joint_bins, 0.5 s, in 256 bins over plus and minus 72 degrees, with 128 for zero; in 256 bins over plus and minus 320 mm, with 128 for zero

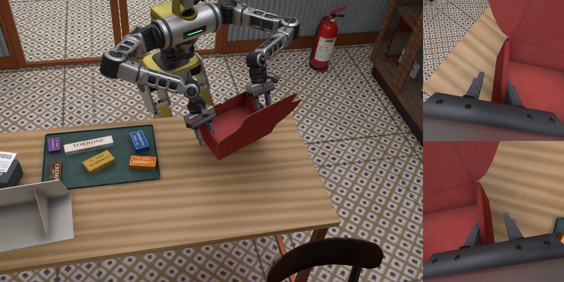R joints 116 50 -120 106 -100 57 59, 532 -224 127, 48 5 -88, 4 -100 -4, 43. L joints 94 28 -91 101 67 -80 -106, 523 65 132, 47 -4 -88, -3 -100 3, 41. Torso joints 320. Base. Camera 1503 -979 1377, -55 44 -71, 58 81 5

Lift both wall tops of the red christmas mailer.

124 127 127 127 124 126 130 93 125 129 126 129 124 131 129 84 128 128 128 128
